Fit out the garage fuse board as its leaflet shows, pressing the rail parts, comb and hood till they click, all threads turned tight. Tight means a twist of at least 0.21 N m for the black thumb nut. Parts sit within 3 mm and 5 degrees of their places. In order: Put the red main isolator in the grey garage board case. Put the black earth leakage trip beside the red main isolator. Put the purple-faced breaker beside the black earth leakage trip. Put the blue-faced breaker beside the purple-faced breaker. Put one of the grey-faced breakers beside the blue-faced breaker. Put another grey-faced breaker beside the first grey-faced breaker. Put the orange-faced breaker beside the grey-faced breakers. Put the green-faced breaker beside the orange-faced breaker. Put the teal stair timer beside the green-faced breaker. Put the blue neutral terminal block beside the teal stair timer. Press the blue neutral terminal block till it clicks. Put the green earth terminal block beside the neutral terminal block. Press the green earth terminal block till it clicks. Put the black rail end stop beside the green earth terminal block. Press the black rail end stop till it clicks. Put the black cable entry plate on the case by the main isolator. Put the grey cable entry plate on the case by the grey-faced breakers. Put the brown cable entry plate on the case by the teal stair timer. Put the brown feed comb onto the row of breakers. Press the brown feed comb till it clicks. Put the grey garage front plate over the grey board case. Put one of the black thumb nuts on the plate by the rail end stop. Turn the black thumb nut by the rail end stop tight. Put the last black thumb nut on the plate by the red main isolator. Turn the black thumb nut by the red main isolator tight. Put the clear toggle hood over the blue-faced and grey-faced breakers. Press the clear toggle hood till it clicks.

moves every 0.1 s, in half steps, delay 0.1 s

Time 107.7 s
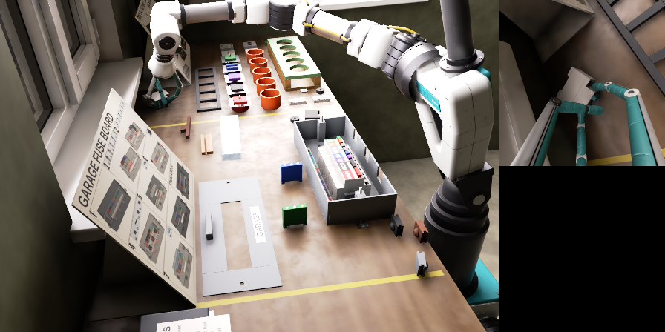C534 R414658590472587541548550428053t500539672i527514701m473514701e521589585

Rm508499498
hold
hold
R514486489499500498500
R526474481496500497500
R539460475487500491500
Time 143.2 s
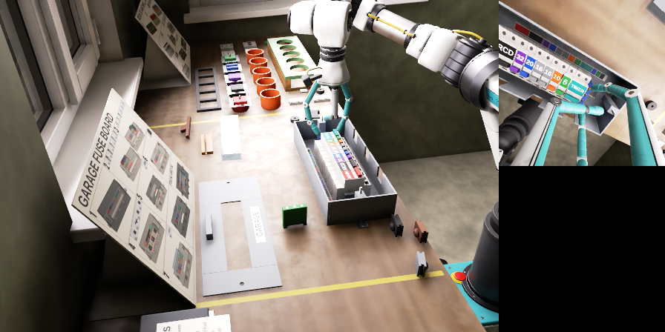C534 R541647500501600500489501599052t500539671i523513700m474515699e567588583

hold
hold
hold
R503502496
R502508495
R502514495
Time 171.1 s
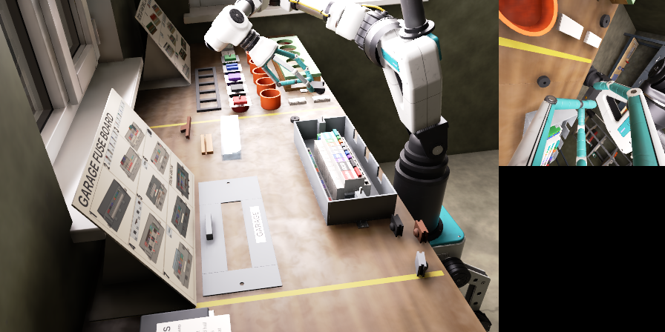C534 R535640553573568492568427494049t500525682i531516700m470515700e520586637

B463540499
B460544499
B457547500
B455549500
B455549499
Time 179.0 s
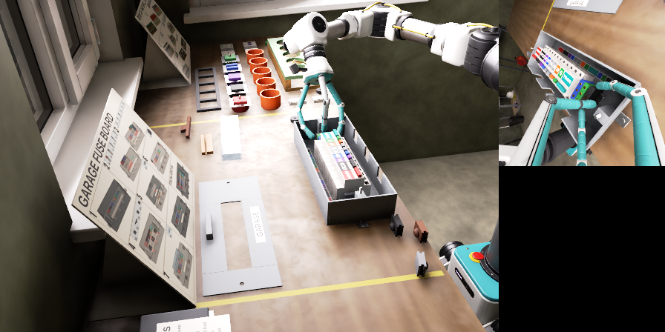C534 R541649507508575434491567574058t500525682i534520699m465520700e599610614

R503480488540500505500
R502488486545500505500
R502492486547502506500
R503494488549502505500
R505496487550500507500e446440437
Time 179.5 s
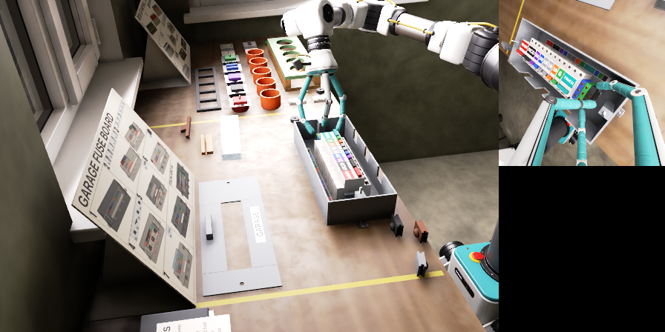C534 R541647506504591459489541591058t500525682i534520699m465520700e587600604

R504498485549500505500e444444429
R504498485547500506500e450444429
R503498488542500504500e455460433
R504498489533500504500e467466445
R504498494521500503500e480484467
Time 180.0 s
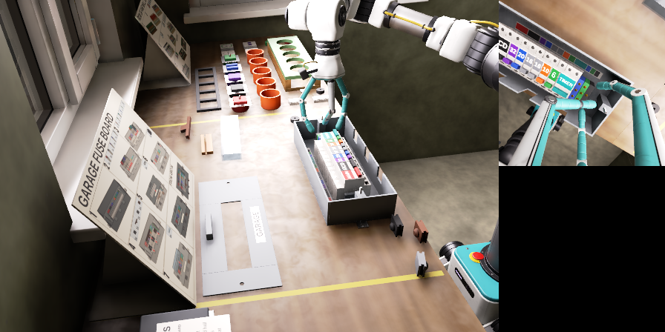C534 R541648506501600494488506599058t500525682i534520699m465520700e576588589

hold
hold
hold
hold
Ri493496500m508496500
Ri494496500
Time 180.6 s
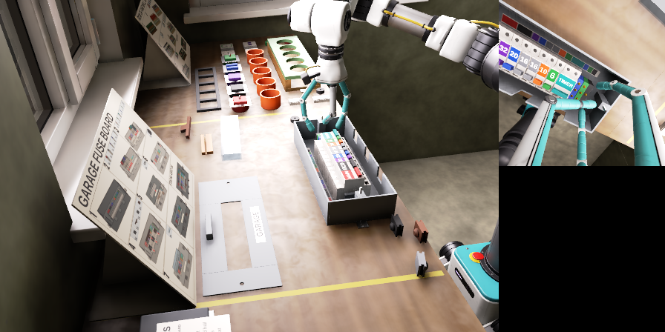C534 R541648506500600500488500599057t500525682i534520699m465520700e575587587

Ri494496500m508496500
Ri494496500m507496500
Ri494496500m506496500
Ri494497500
hold
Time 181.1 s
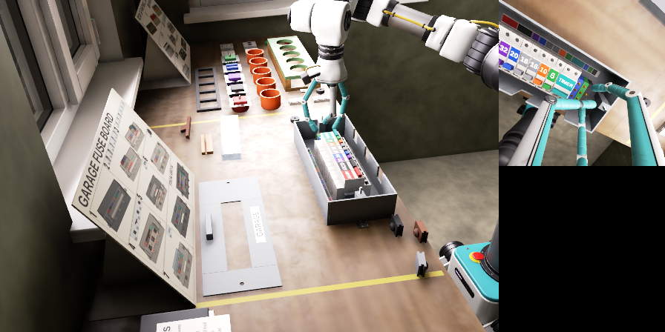C534 R541648506500600500488500599041t500525682i524514699m477513700e575587587

hold
hold
R503502496
R502508495
R502514495
R503518496
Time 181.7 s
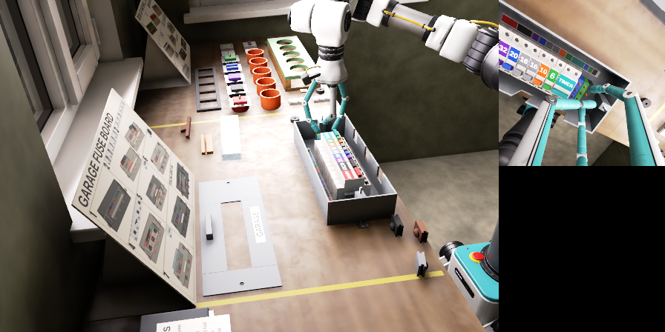C534 R541649505500600500488500599037t500525682i521512699m478512700e575587587

R502524499m501500500
R502532499
R501536497i500500501
R499538498
R499538498
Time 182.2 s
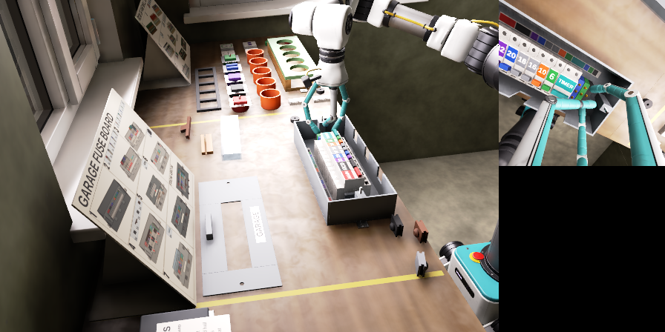C534 R541650505499600501488499599037t500525682i522513698m479513697e574588587

hold
hold
R499524498
R499512498
R501500497
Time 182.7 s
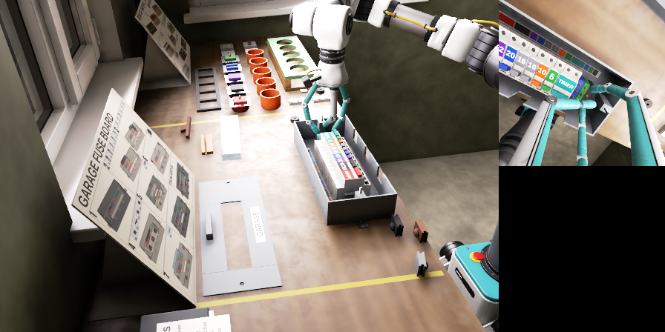C534 R541650505499600501488499599037t500525682i522513697m479513697e574588586

R502490499
R504486498
R504484498
hold
R504492498
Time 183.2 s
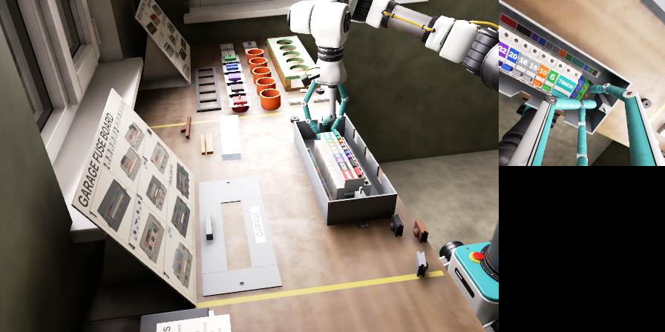C534 R541648505500600501488499599037t500525682i521513699m479512700e574588586

hold
hold
R504478494500498500500
R507458483500492500500e498480487
R515444453503478501500e485468459
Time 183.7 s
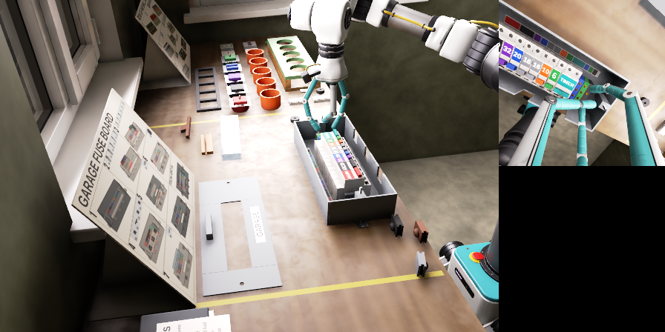C534 R541646505500600500488500599037t500525682i521513699m479512700e574587586

R524446420506460499500e470462428
R532464391508446498500
R535482374510436497500
R539494368510434497500
R541498367510432497500
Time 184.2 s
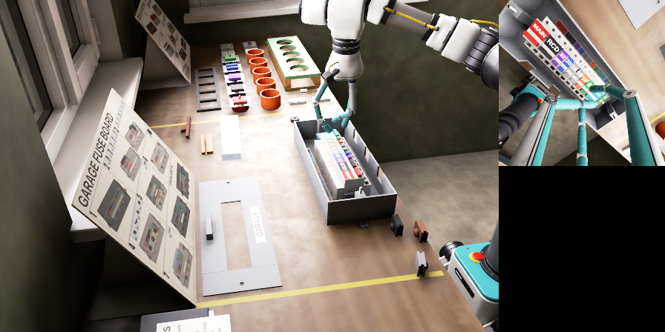C534 R547637485500600505454495588037t500525682i521513699m479512700e568579570

R541500367509432496500e470492368
R541500367510432493500e481488363
R541500367510432493500e498470361
R539500368510432493500e506476360
R539500368509432491500e510492360
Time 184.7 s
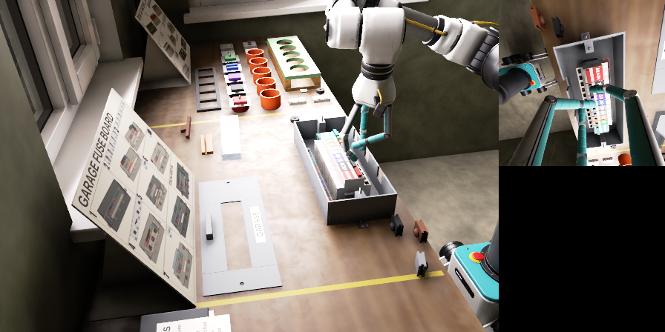C534 R555638456499599513415492552037t500525682i521513699m479512700e562575538

R540504370508434489500e520494362
R538520375508436489500e527498363
R536534385506440490500e528510373
R526552412505454493500
R517560443502470495500
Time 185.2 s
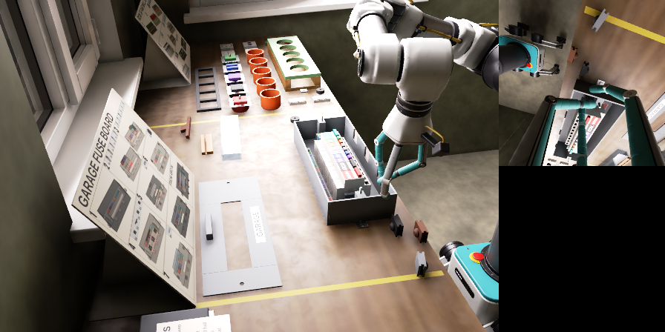C534 R563641429499598520400498505037t500525682i521512699m479512700e568573506

R508552472
R506538488500494500500
R503522496
R502512499
hold
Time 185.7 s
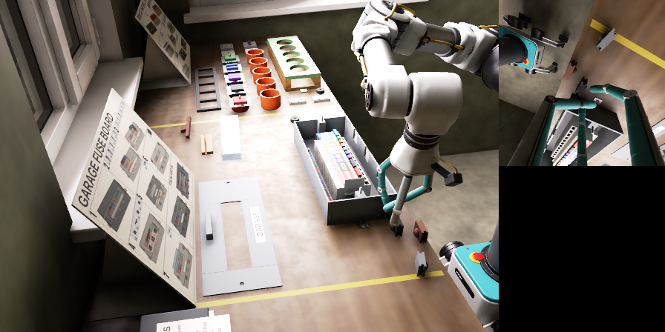C534 R565651424499598521400500495037t500525682i521512699m479512700e568579498

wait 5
R503500501
hold
hold
hold
Rt500490506i494497500m505497500
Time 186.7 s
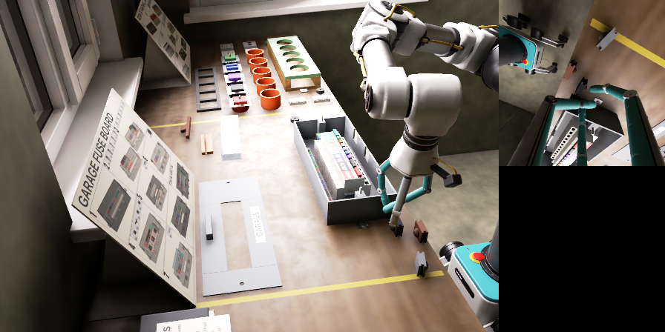C534 R565652424499598521400500495037t500525682i521512699m479512700e568579498

hold
Rt500490506i495497500
Rt500490505m502499500
Rt500489505
Rt500489505
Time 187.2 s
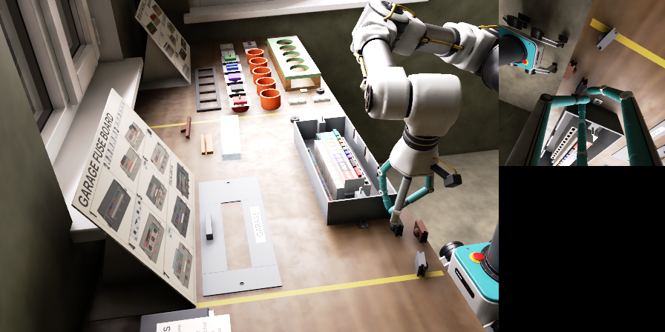C534 R565652424499598521400500495016t500508692i515509699m485509700e568579498

Rt500489504
Rt500490503
Rt500491502
Rt500491502
Rt500491502
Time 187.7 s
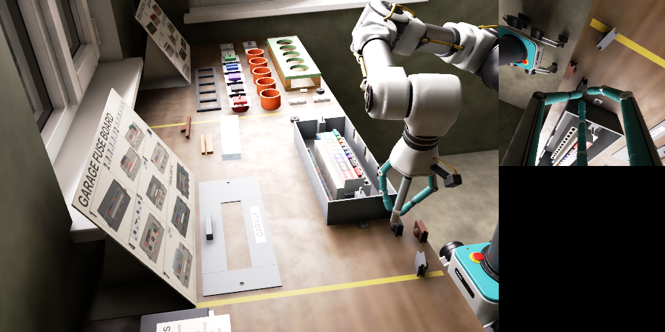C534 R565652424499598521400500495016t500492697i515509699m485509699e568579498

Rt500492501
Rt500492501
Rt500492501
Rt500492501
hold
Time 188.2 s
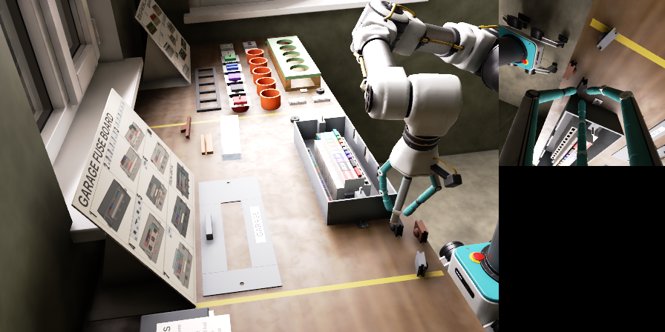C534 R565652424499598521400500495026t500478699i515509699m485509699e568579498

Rt500498500
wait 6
R500512500500498500500
R498526501497498499500
R498536501
R501532502
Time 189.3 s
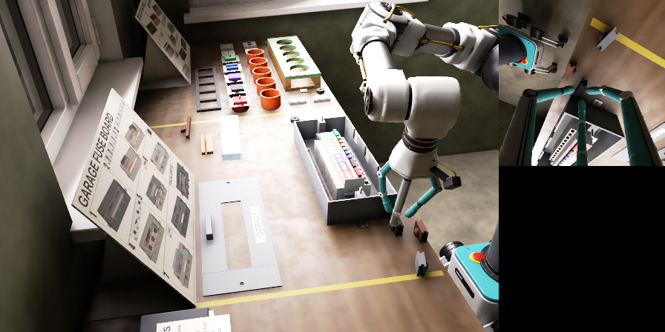C534 R564654424499598521400500494027t500476699i515509699m485509699e567580498

R504520500
hold
R502500499
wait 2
Rt500503502i498499500m502499500
hold
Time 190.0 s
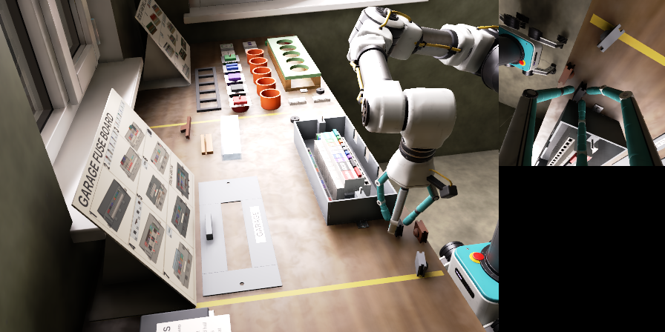C534 R564658424499598520400500494027t500476700i515509699m485509699e566583499

Rt500504501
Rt500507499
Rt500507499
Rt500507499
Rt500506500
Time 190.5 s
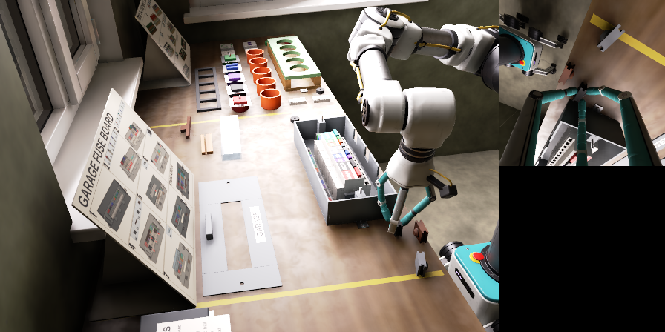C534 R564658424499598520400500494019t500484701i513508699m487508700e566583499

Rt500506500i500498500m500498500
Rt500507500m500497500
Rt500509498i501496500m500496500
Rt500511496i501494500m500494499
Rt500511497i500493500m500493499
Rt500511496i500491499m500491498
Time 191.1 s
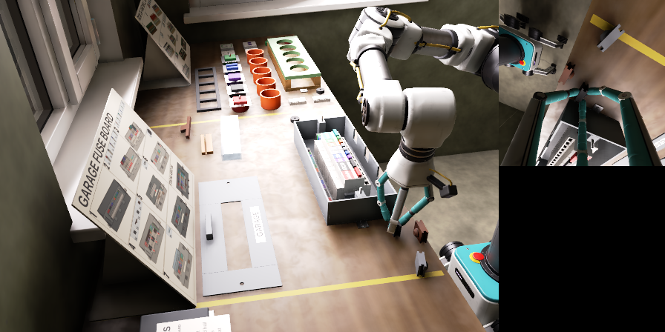C534 R564658424499598520400500494017t500488701i514509700m486509700e566583499

R502494499
R502476499
R503452501500502500500
R503420505499514503500
R502400513496530506500
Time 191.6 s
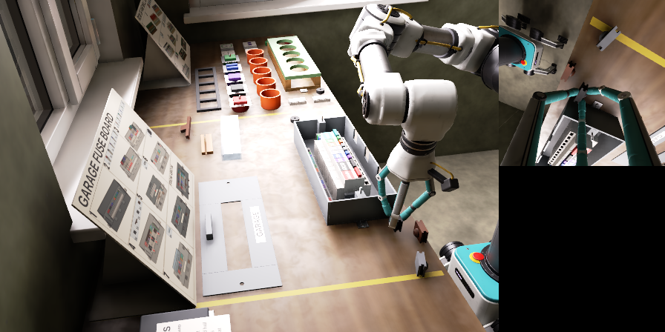C534 R564651424499598520400500497017t500487701i514508700m486508699e567579499

R502408523494554510500
R503430534490576511500e501456553
R503458539488590512500e498462565
R502472541486596513500
R504484540487596511500
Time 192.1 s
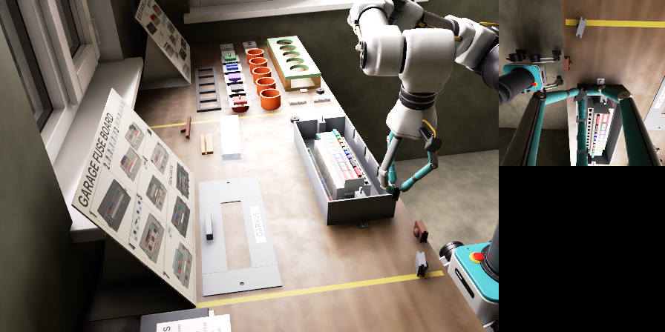C534 R564637430500599513410494544017t500487701i514508700m486508699e568570508

R502492541488598508500
R502496541487598506500
R504496540488598503500e501482571
R504494540487598502500e507476570
R501496539488598499500e509478569
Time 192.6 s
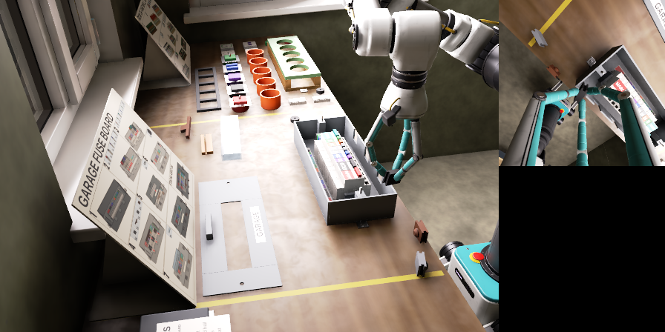C534 R565636439500600503465497594017t500487701i514508700m486508699e568565524

R503494539488598499500e508484567
R504496540489598496500e510486571
R503500539488598494500
R501498539489598492500
R503496539489596490500
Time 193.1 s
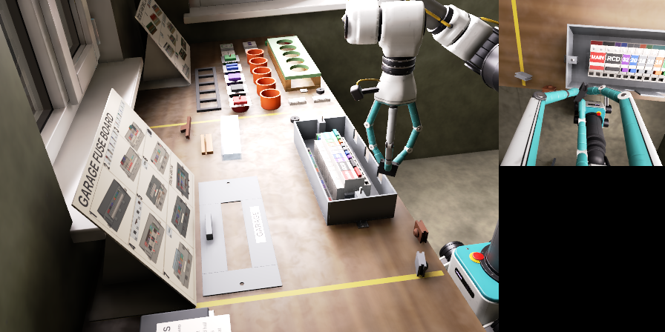C534 R564636447501600493540506592017t500487701i514508700m486508699e570560540

R504498540489596487500
R504500540489596487500e524486564
R503502539490594485500e526486563
R504504531491582486500
R501512526493566486500
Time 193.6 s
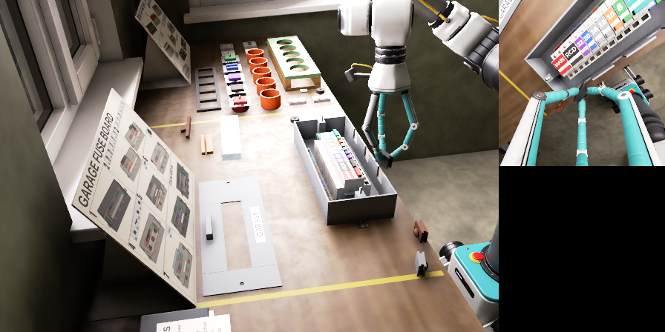C534 R565636457502598482594504535017t500487701i514508700m486508699e576556557

R502518517495546489500
R501520511497530493500
R503516505499516498500
R503510501
hold
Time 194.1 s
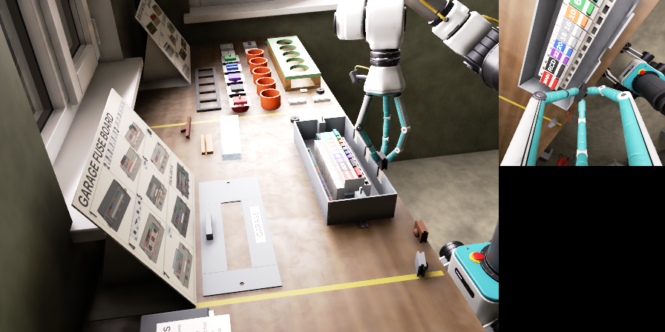C534 R565640459502598479599500512017t500487701i514508700m486508699e577557562

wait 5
R503498496
hold
hold
hold
R505500497501502502500
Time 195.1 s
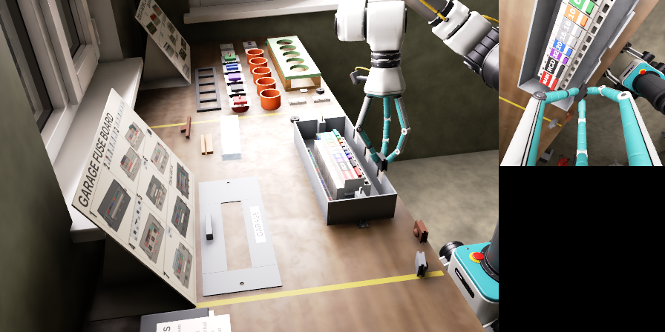C534 R565640459502598479599500512017t500487701i514508700m486508699e577557561

R507502497502504504500
R507506497
R505510497
R502514499501500502500
R501514497
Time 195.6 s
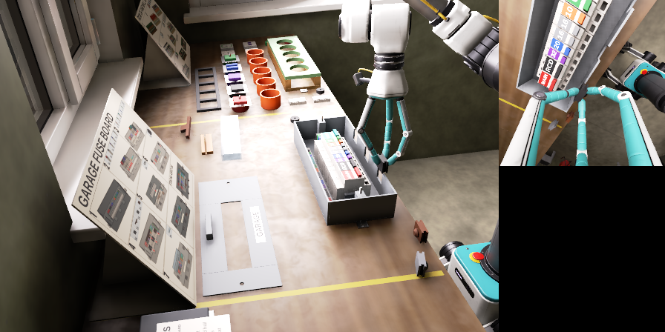C534 R565642459500598480599502510017t500487701i514508700m486508699e577556560

R501508497
hold
hold
hold
R504508498
R502518499
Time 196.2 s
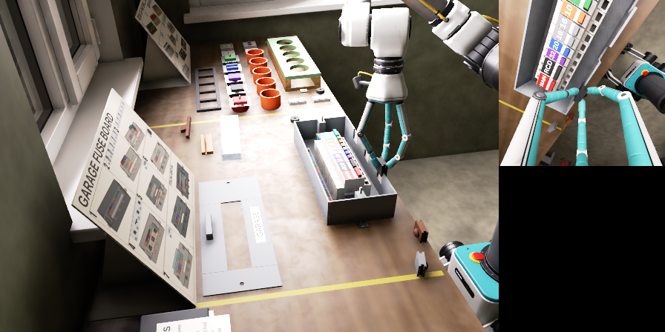C534 R565643459500598480599502510017t500487701i514508700m486508699e577556560

R502526499
R502526499
R504520498
R504514498
hold
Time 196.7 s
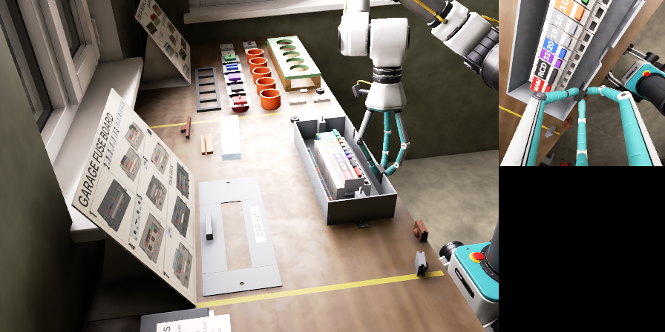C534 R565649459500598480599502510017t500487701i514508700m486508699e575558560

R502502499
R502500499
hold
hold
Rt500497499i505503500m495503500
Ri505503499m496503499
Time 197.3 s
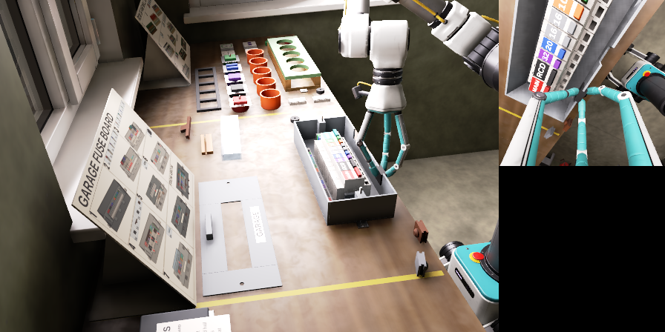C534 R565649459500598480599502510017t500487701i513508700m486508699e575558560

Rt500497499m496502499
Rt500496499i506503500m494503500
Rt500495500
Rt500494500m496502501
Rt500494500
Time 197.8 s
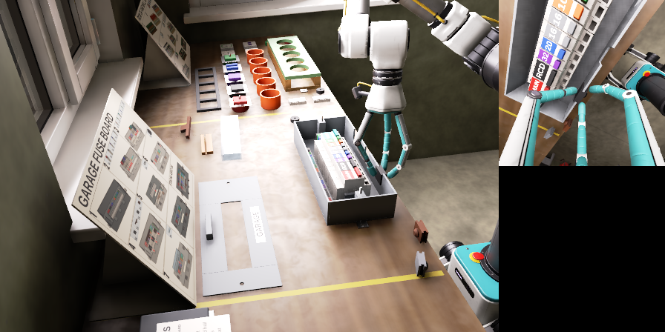C534 R565650459500598480599502510033t500481700i521512699m479512699e575559560

Rt500494499
hold
Rt500498500
hold
hold
R501480497e505494502
